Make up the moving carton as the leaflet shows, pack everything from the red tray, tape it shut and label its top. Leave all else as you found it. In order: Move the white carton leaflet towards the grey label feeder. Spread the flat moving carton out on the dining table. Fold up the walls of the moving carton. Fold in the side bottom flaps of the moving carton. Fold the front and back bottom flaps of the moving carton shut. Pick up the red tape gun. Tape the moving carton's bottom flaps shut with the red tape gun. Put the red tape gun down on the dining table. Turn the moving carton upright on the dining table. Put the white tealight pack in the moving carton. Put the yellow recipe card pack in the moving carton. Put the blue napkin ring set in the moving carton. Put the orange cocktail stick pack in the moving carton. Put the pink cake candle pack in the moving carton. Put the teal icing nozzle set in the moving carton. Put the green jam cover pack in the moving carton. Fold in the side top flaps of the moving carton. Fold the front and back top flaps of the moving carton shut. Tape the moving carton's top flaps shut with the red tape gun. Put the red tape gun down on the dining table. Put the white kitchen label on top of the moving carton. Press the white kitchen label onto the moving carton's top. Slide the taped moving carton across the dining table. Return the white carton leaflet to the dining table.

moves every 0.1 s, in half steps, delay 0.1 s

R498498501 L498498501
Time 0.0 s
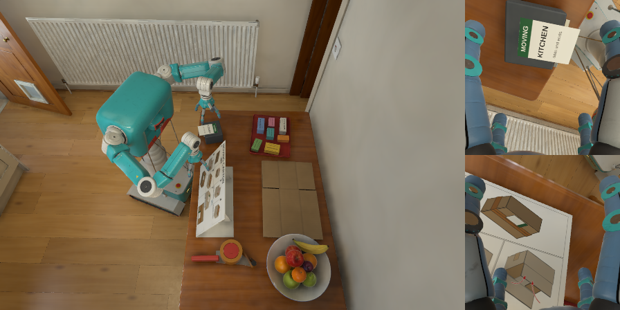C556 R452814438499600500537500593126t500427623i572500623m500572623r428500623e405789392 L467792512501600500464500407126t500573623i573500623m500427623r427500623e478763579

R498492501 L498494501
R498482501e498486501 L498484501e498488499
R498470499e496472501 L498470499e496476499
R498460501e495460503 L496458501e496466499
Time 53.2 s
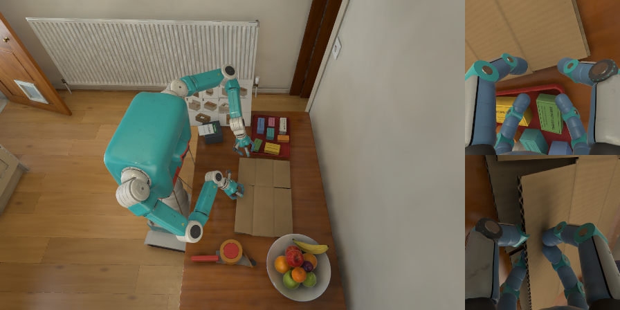C556 R513840407566575495547453425011t500484618i509500617m500509617r487500619e454799343 L524825469529594482407523471044t500529623i529500623m500471623r471500623e493751545

B499500500
B491500500
B478500500
B464499503
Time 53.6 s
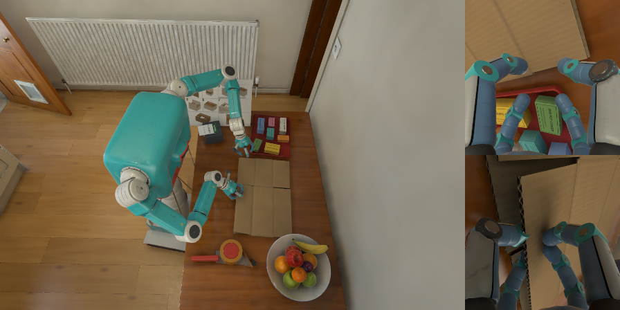C556 R511841407566575494546453425011t500484618i509500617m500509617r487500619e452799343 L522826468529594482407523472044t500529623i529500623m500471623r471500623e492751545

B453499506
B447499506
B447499505
B453498505
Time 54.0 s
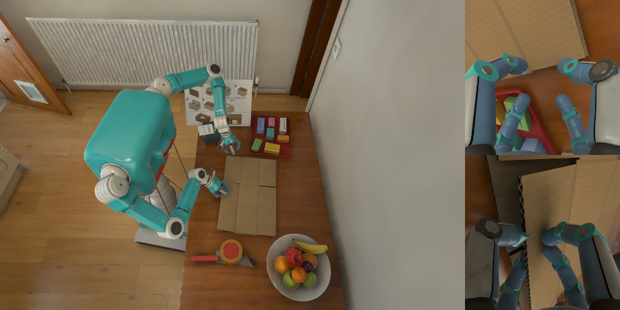C556 R487840412566575494546453425011t500484618i509500617m500509617r487500619e427799348 L497825473529594482407524472044t500529623i529500623m500471623r471500623e468751549

B462498505
B476499502
hold
hold
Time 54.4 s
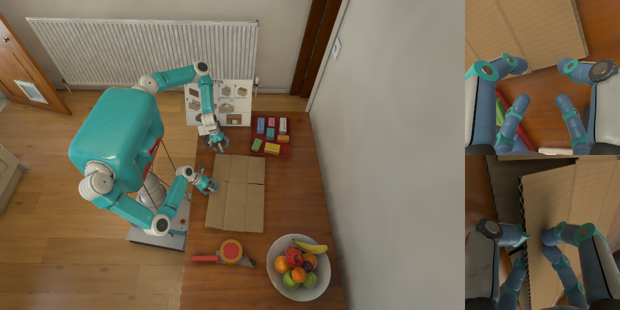C556 R476840414566575494547453425011t500485618i509500617m500509617r487500619e417799350 L486825476530594482407524471044t500529623i529500623m500471623r471500623e457751552

hold
hold
hold
hold
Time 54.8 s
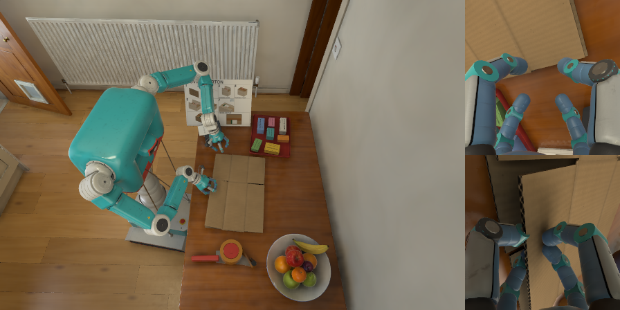C556 R476840415566575494547453425011t500484618i509500616m500509616r487500619e417799350 L486825476529594482407524471044t500529623i529500623m500471623r471500623e456751552

R492502506501502502500 B500500500
R486506513500506506500t500515491i479500484m500479484r526500481
R487508511t500505498i492500496m500492496r510500495
Rt500499500i501500500m500501500r499500500
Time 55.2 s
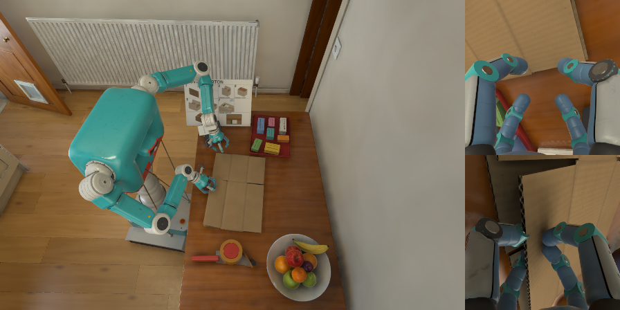C556 R475841417566575493545453424012t500483619i509500617m500508616r486500620e417800353 L486825476529594482407523471044t500529623i529500623m500471623r471500623e456751552

Rt500499500i502500501m500503501r499500500
R497502497t500499499i504500500m500504500r498500499
Rt500499499i503500501m500504501
Ri503500501
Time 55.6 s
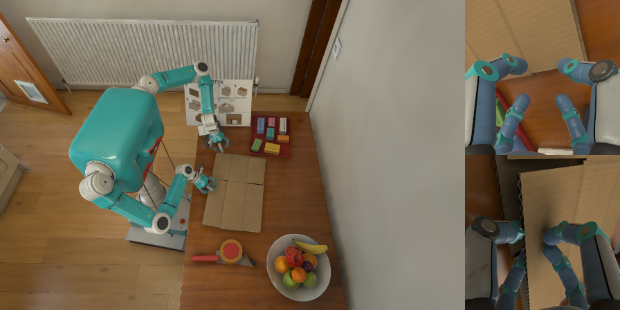C556 R474842416564576493546454424018t500480620i511500616m500511616r483500620e416800353 L486825476529594482407523471044t500529623i529500623m500471623r471500623e456751552

Ri503500501m500503501
Rt500501499m500501501r499500500
Ri502500501
Rt500502499i502500501
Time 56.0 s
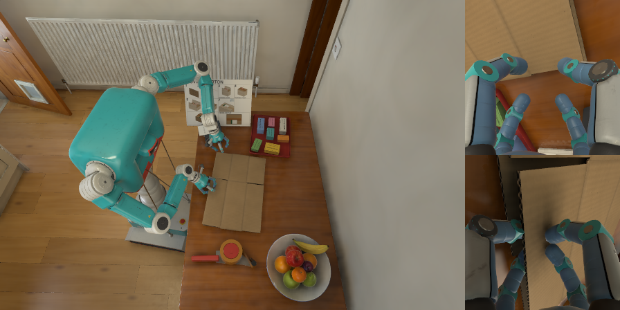C556 R474842416564577493546454424021t500479619i514500617m500513617r482500620e417800352 L487825476529594482407523471044t500529623i529500623m500471623r471500623e456751552

Ri500500501
Ri499500500r501500500
R493494502t500501499i500500499r499500500
R464480505i500500499m500501500
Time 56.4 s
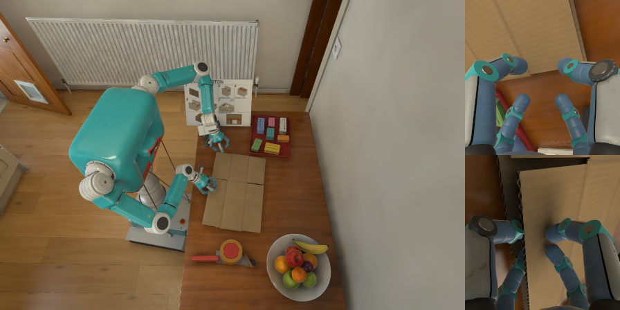C556 R474841416564577493546454424021t500479619i514500617m500513617r482500620e416800352 L487825476529594482407523471044t500529623i529500623m500471623r471500623e456751552

R436462505500498500500r499500500
R446448494497486503500i500500501e500492471
R473444478494470509500
R490458460491458512500r501500500
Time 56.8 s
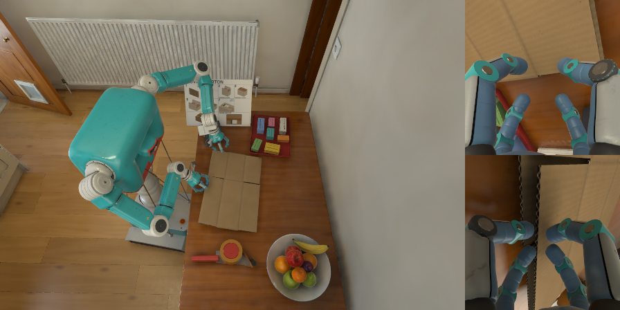C556 R464832415562578498556454431021t500480618i514500618m500514617r481500620e416798346 L486825476529594482407523471044t500529623i529500623m500471623r471500623e456751552

R493478448488450513500t500498503i507500503m500507503r495500502
R492488444488448515500t500495504i510500504m500510504r493500502e506442408
R492488444488448515500t500494504i511500504m500511504r492500502e505434412
R492490444488450513500t500495502i508500503m500508503e499432419
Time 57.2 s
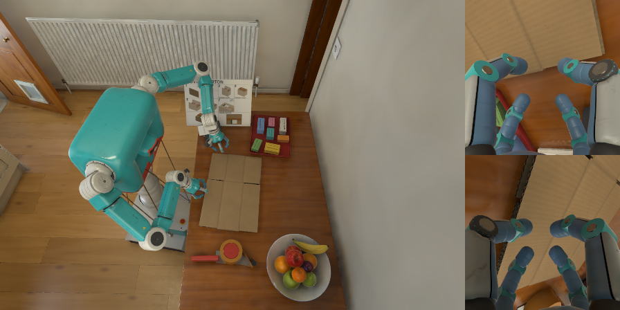C556 R462829404551585513582457462034t500476622i522500621m500523621r475500622e417786327 L486825476529594482407523471044t500529623i529500623m500471623r471500623e456751552

R492490444490448514500t500496501i506500502m500505502r496500501
R492490444489448516500m500503501
R492490444488448515500m500502501
R492490446488448515500
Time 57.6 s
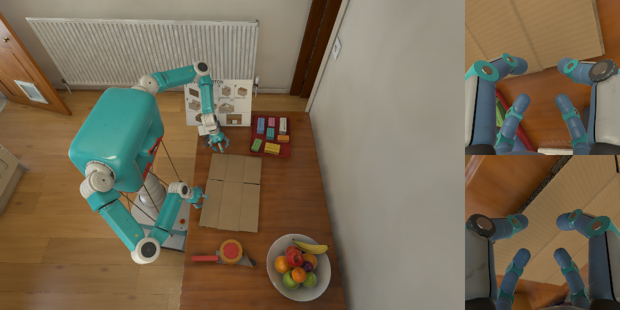C556 R460827393536591522593464495042t500472623i528500623m500527623r472500623e417774316 L486825476529594482407523471044t500529623i529500623m500471623r471500623e456751552

R492490444488448515500
R492490444488448513500
R492488446488448513500
R492490446488448515500
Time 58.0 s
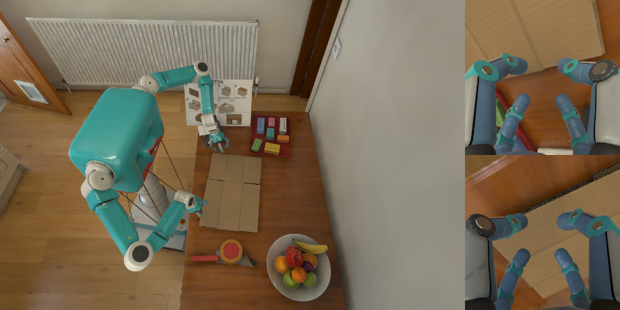C556 R458825379515596524589477538043t500472623i528500623m500528623r472500623e415757306 L486825476529594482407523471044t500529623i529500623m500471623r471500623e456751552

R491492450488450515500
R494492469494468509500
hold
hold
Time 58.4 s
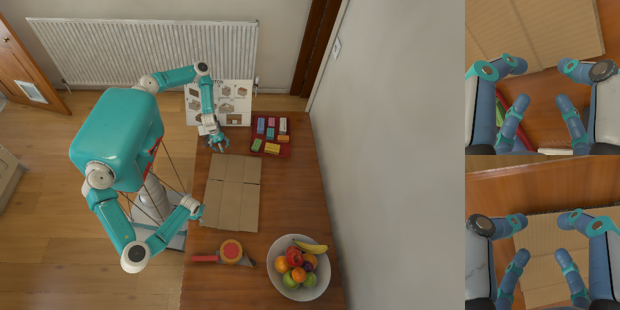C556 R457824372503598521579485560043t500472623i528500623m500528623r472500623e415753305 L487825476529594482407523471044t500529623i529500623m500471623r471500623e456751552

hold
B504500500
B515500500
B530500500
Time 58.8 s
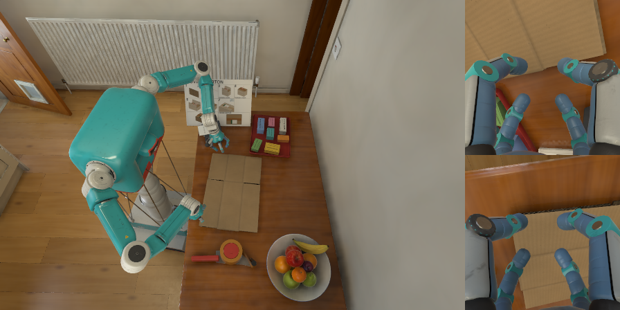C556 R458824372503598521579485559043t500472623i528500623m500528623r472500623e416753305 L487825476530594482407524471044t500529623i529500623m500471623r471500623e457751552

B542500500
B550500500
B553500500
R498498499 B551500500
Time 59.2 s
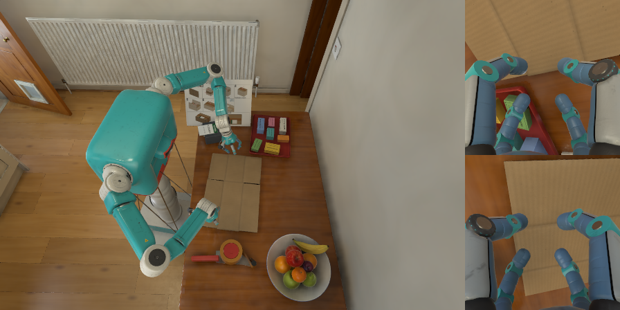C556 R477824369503598521579485559043t500472623i528500623m500528623r472500623e433753302 L507825472529594482407523471044t500529623i529500623m500471623r471500623e474751549

B544500500
B532500500
B517500500
hold
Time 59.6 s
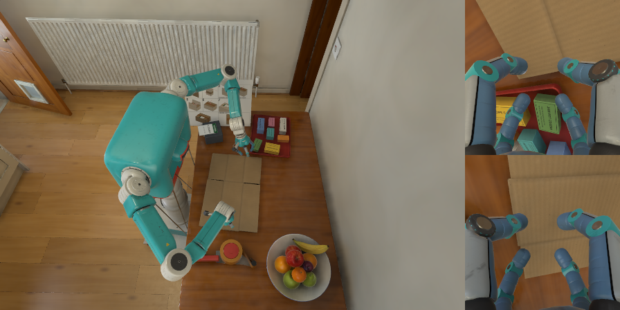C556 R494825366502598521579485559043t500472623i528500623m500528623r472500623e452753298 L524826469529594482407523471044t500529623i529500623m500471623r471500623e493751545

hold
hold
hold
hold
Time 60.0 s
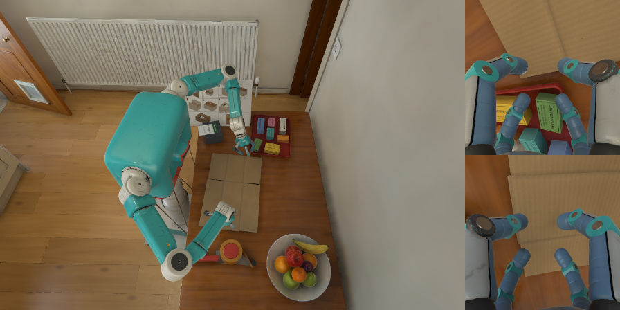C556 R494824366503598521579485559043t500472623i528500623m500528623r472500623e452753298 L524826469529594482407523471044t500529623i529500623m500471623r471500623e493751545

hold
R500506500 L487500501493494511500 B500500500
R502514499 L479504501484486521500
R504518501 L475506501481484524500
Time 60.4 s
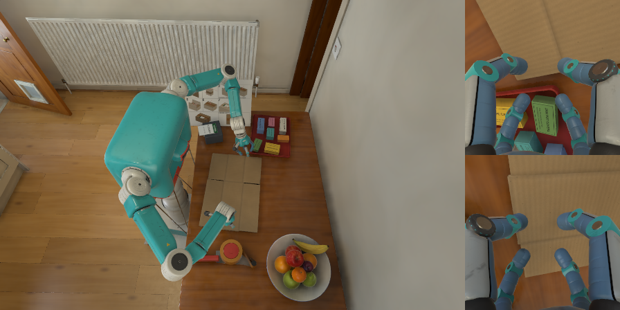C556 R495826366503598521579485559043t500472623i528500623m500528623r472500623e452754298 L521826469523595478407514465044t500529623i529500623m500471623r471500623e492751547

R502516501 L473506501481484524500
R502516499 L473506501482484526500
R502516499 L475508501482486526500
R504516501 L475506501481486524500
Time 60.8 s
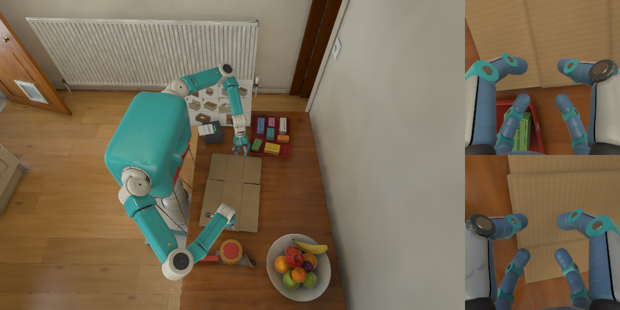C556 R495830365503598521579485560043t500472623i528500623m500528623r472500623e453756299 L515828469508594467411491454044t500529623i529500623m500471623r471500623e489752550

R504516501 L475506501481484524500
R502516501498498499500 L475506501483484524500
R502516499 L477506502484486522500
R500510500 L485504500490492514500
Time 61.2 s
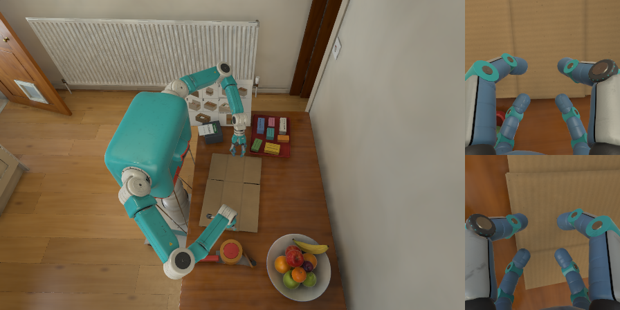C556 R496834366503598520578485560043t500472623i528500623m500528623r472500623e453758300 L510830469497590457419472448044t500529623i529500623m500471623r471500623e486753553

L494500500496496505500
hold
R500496500
R500500500 L499500502
R499516502 L500516508
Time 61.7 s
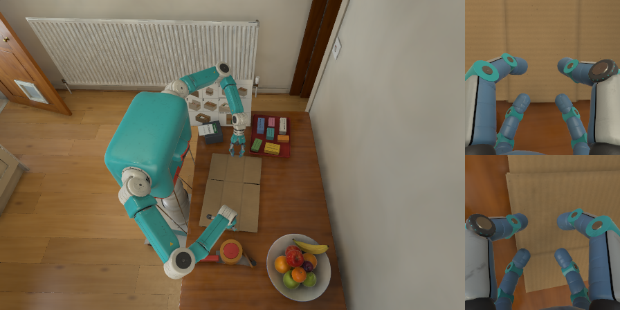C556 R496835366503598520578485560043t500472623i528500623m500528623r472500623e453759301 L509830469495588454423467446044t500529623i529500623m500471623r471500623e484754554

R497532503 L500532515
R499530504 L499534510
R499520502 L499526504
R498516499 L500520500
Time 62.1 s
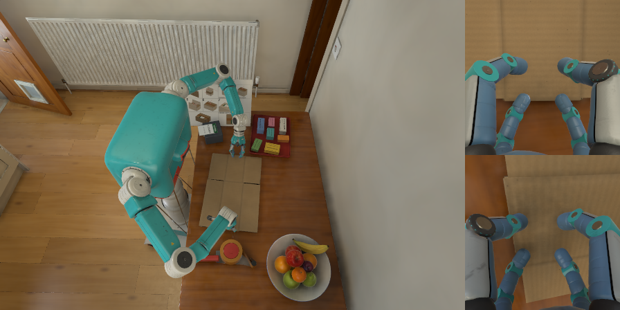C556 R496841366503598520578485560043t500472623i528500623m500528623r472500623e454763303 L509837471494588454422467446044t500529623i529500623m500471623r471500623e483758554

R498514499 L498520499
R498508499 L498512501
Rt500499501
hold
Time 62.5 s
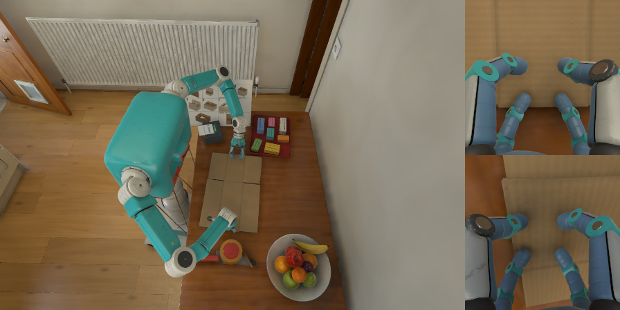C556 R496843366503598520578486560043t500472622i528500623m500528623r472500623e454764303 L509840471495588453422467446043t500529623i529500623m500473622r472500623e483759553

Rr499500501 Lm500498501r499500501
Rt500498502
R499500504 L499492498m500497501
R500494506 L497482495r498500501
R499490510t500498501 L498474493
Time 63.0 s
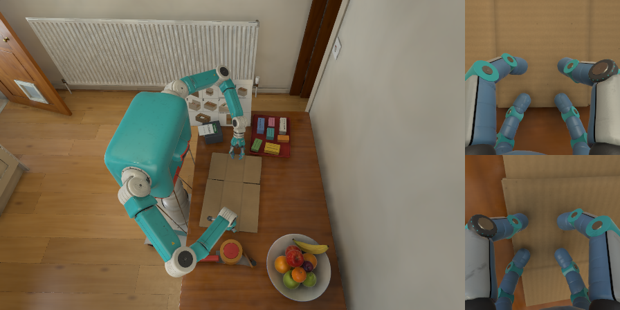C556 R496843367502598520578486560044t500471624i528500623m500528623r471500623e454764303 L509839471494589454422467446045t500529623i529500623m500471623r471500623e484759553

R499486510 L498472491m500499500
R501488513 L497480487m500501500r501500500
R502494517 L498490485r501500500
R502496517 L496496482
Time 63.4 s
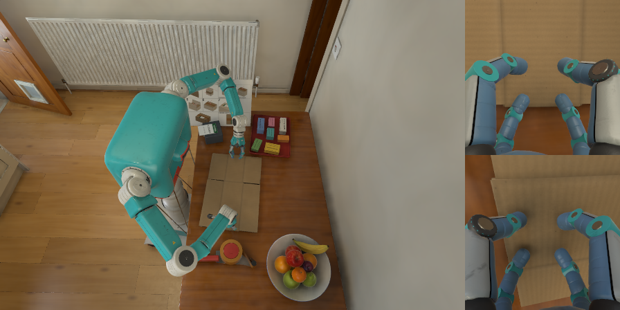C556 R497841369503598520578485560045t500470624i528500623m500528623r471500623e455764304 L509835468495588454422467446045t500529623i529500623m500471623r471500623e485758553

R500496515502500499500t500500499 L496496484
R500494506511500499500t500501499 L497482489
R498490499521500498500 L499464496e506478502
R498488491526500497500 L501454496e505472504
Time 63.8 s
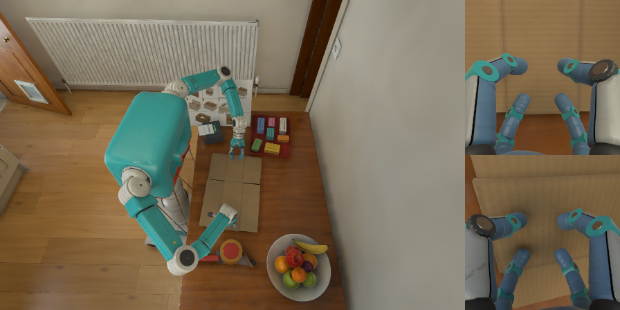C556 R497840371504596528578480559044t500471623i528500623m500528623r471500623e453764303 L509831466495588454422467446044t500529623i529500623m500471623r472500623e486756552

R498488491528500497500 L502452494500502500500e505474504
R503488488528502497500 L504448493e506476500
R504488486528502497500 L507442489500502500500e509472498
R505488489528502495500 L511436489498502499500
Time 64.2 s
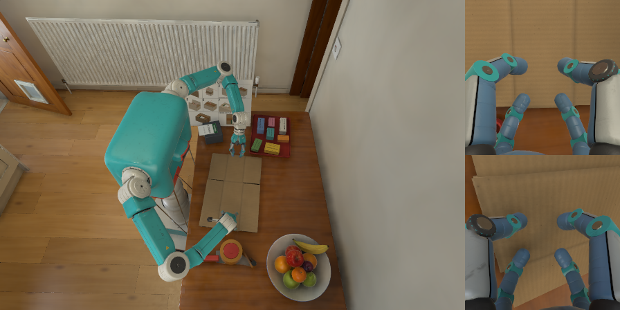C556 R497838370506589545578468553044t500471623i528500623m500528623r471500623e448764299 L510822464494588454422467447044t500529623i529500623m500471623r472500623e487752552

R505490495528502495500 L513434489498504501500
R510490503528502497500 L519434493496504501500
R513490512528504497500 L523432498492502500500
R515490527531504494500 L523428500489502501500
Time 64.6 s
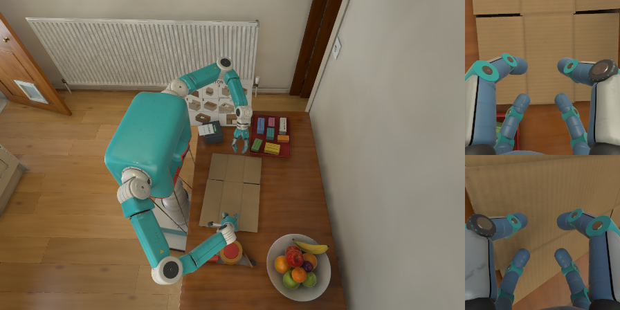C556 R500836370510576565578454542044t500471623i528500623m500528623r471500623e441769297 L514806462493587450421465450044t500529623i529500623m500471623r472500623e488744553

R515490537533502494500 L518426501487504503500
R514492549533502494500e494546523 L514422502485504502500
R513492558533502494500e496548530 L508420500482502504500
R511488565533502494500e496554536 L502420494481500503500
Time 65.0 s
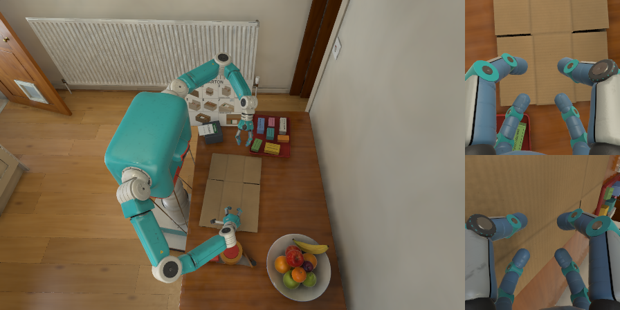C556 R503834379514560579577443530044t500471623i528500623m500528623r471500623e439776300 L517791462491581443420459455044t500529623i529500623m500471623r472500623e487740554

R509486567533500494500e495556540 L496420482481500503500
R505486549533500494500e488554536 L492430461482500504500
R502484523533500494500e479548530 L487446441484500504500
R499470504533500494500e473538522 L486460430487500503500
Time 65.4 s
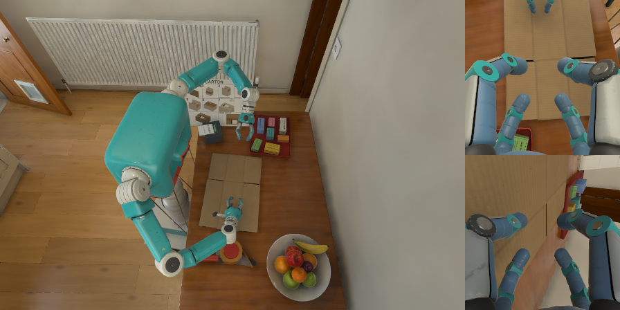C556 R506830392516535592574434512044t500471623i528500623m500528623r471500623e437790309 L516774454488571431422451462044t500529623i529500623m500471623r472500623e488737554

R498454493535500495500e471528515 L486472430487500503500
R496440484535500495500e473518507 L485484432485500502500
R494432478533500494500e475512499 L487488434483500502500
R494434476526500495500 L489492443482500504500
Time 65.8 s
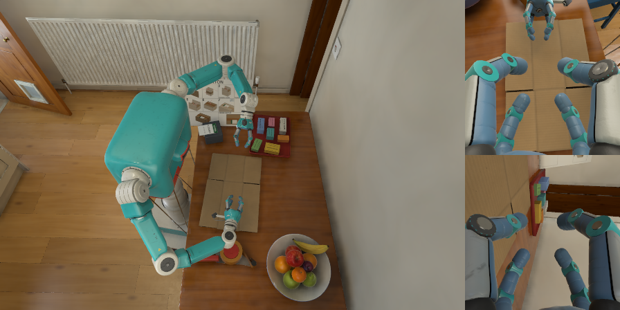C556 R505818389517510598571430495044t500471623i528500623m500528623r471500623e431794311 L513770438487563424423445468044t500529623i529500623m500471623r472500623e494739546

R494444478520500495500 L491496458480500505500
R495466486513500497500 L495494486472500505500
R499486498 L501492511465498505500
R499496504 L503494519464498505500
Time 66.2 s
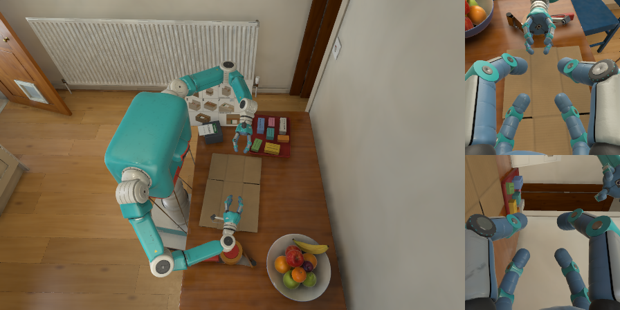C556 R505810386517500598570429488044t500471623i528500623m500528623r471500623e429795310 L513769434485546413425437479044t500529623i529500623m500471623r472500623e493749547

R499498504 L503494519463500507500
L501496519465500507500e463570515
R499498504 L502498521465500505500e462570510
L502500521464500505500e460576502
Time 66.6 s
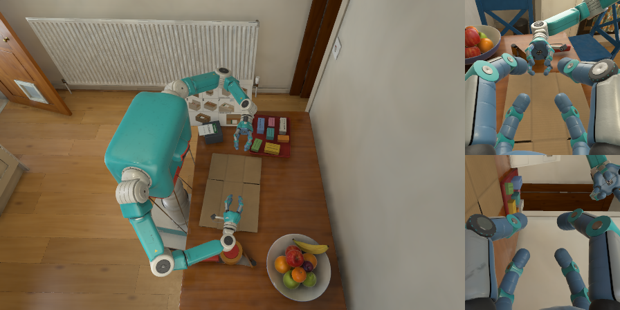C556 R505810386517500599570429488044t500471623i528500623m500528623r471500623e429795311 L513768438484521404428431497044t500529623i529500623m500471623r472500623e485764551

L503500519463500507500
R499498502 L503500519465500505500
L504506518467500506500
L501524511479500502500
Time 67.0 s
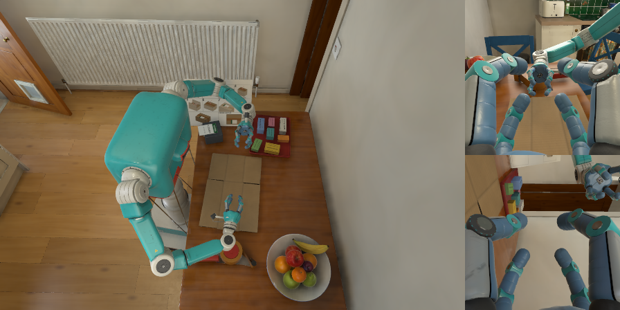C556 R505810387517500599570429488044t500471623i528500623m500528623r471500623e429795311 L514769442483495402431429516044t500529623i529500623m500471623r472500623e476780548

L499542502
R499496502 L497556495504500501500
L498568493508500500500
R499498504 L496576491511500497500
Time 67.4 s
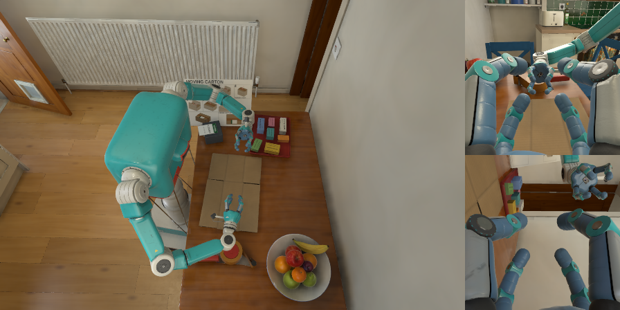C556 R505810387517500599570429488044t500471623i528500623m500528623r471500623e429795311 L514781442483494402431429516044t500529623i529500623m500471623r472500623e472787545

R499498504 L496576491513500497500
R499498504 L497546495
hold
hold
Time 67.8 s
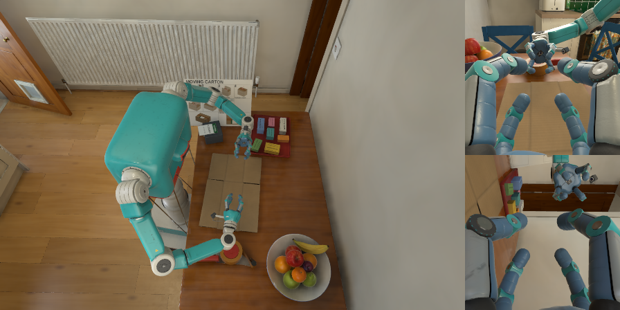C556 R505810388517500599570429488044t500471623i528500623m500528623r471500623e429795311 L514792440483500401431429512044t500529623i529500623m500471623r472500623e471789544

hold
R495500486483500502500 L498508516513498497500e504474524
R489504470468500504500 L495520534526498495500
R487504465462498504500 L493524542533500494500
R486504467463498507500 L493524542532500496500
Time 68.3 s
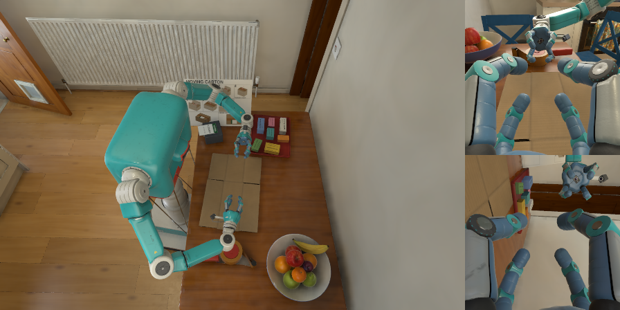C556 R503812384517515597571430499044t500471623i528500623m500528623r471500623e429787303 L513795445484513402429430503044t500529623i529500623m500471623r472500623e472781551

R490504468463500507500e510434455 L493524540532498496500
R490506468461500506500 L493524540532498496500
R488504468462498504500 L493524540530500496500
R488504468462498504500 L493524540531500494500
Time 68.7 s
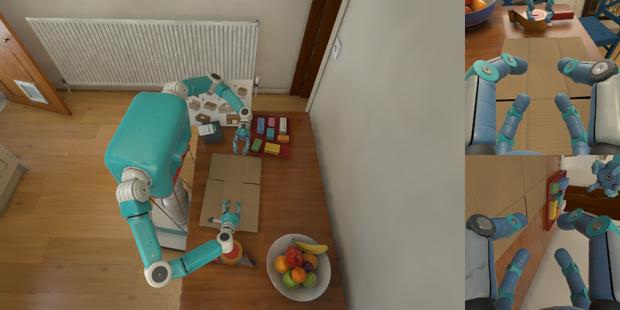C556 R501814376515543589574436519044t500471623i528500623m500528623r471500623e431773295 L512802454486536408427433485044t500529623i529500623m500471623r472500623e472770558

R488506468461498506500 L494524538533500494500
R488508468461498506500 L494526538532500496500
R489510470463500507500 L494528538532498496500
R491512473463500507500 L492528537530498496500
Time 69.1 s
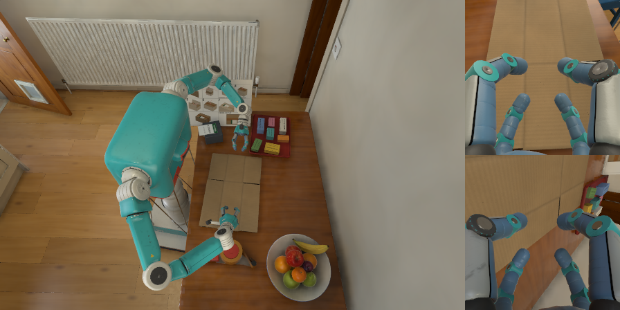C556 R499817369512567573576447537044t500471623i528500623m500528623r471500623e435762291 L511808463488557419425442470044t500529623i529500623m500471623r472500623e473761561

R490514475462498504500 L492528535531500494500
R490518475462498504500 L495530532533500494500
R491522479461498506500 L496534530532498496500
R494526484461500506500 L495538526532498496500
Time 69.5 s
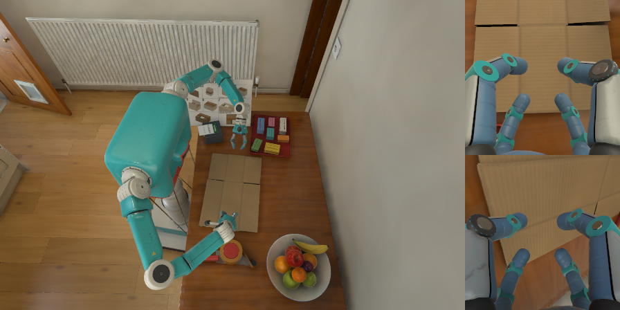C556 R496821362508586551578463551044t500471623i528500623m500528623r471500623e440756292 L510816471491575435423453456044t500529623i529500623m500471623r472500623e475755562

R494530492461500506500 L495542519530500496500
R497534495464498505500 L496546514526500495500
R498548499474498503500e536516526 L498558508518500496500
R498558501482500504500 L499562502
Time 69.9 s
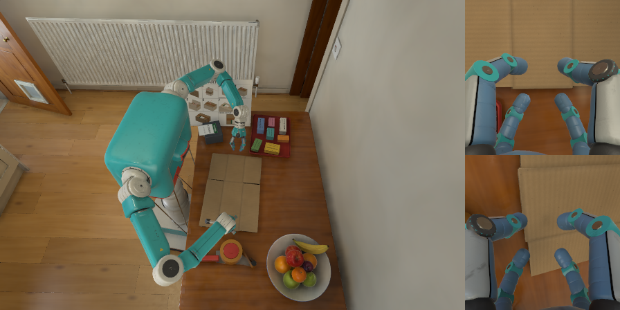C556 R496829360504596526578481559044t500471623i528500623m500528623r471500623e448757296 L510826476494587452422466447044t500529623i529500623m500471623r472500623e478757559

R498540501 L498540499502500501500
L498512499
hold
hold
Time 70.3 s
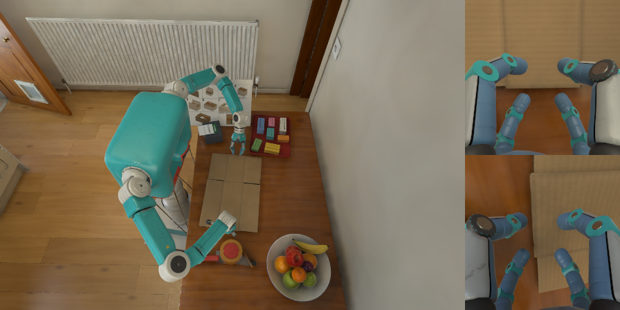C556 R496836360503598521579485560044t500471623i528500623m500528623r471500623e449760298 L510834476494588453422467447044t500529623i529500623m500471623r472500623e478761558

R499516502 L498508506
R497534503 L501516511
R497532503 L501520511
R498522501 L502520509
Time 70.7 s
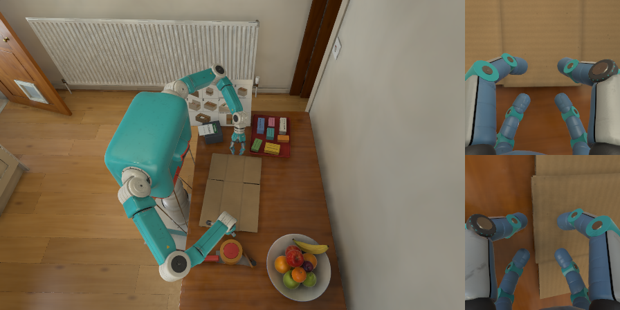C556 R495841360502598521579485560044t500471623i528500623m500528623r471500623e449763299 L510836477494588453422467447044t500529623i529500623m500471623r472500623e477762558

R498516499 L500522506
R499514502 L499522502
R499508502 L500520500
L500518500
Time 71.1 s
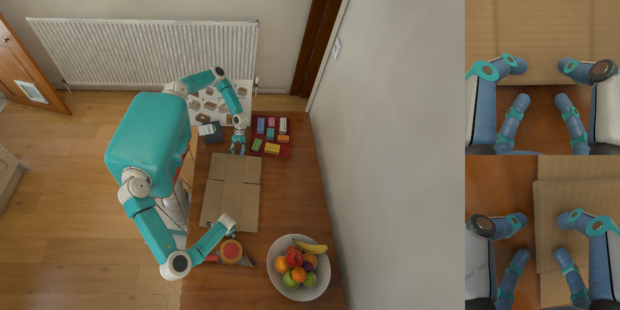C556 R495845360502598521579485560043t500471623i528500623m500528623r471500623e449765300 L510841478494588453422467447044t500529623i529500623m500471623r472500623e477764557

Ri501500500 L500512500
hold
Lr499500500
hold
L498500499m500498501r498500500
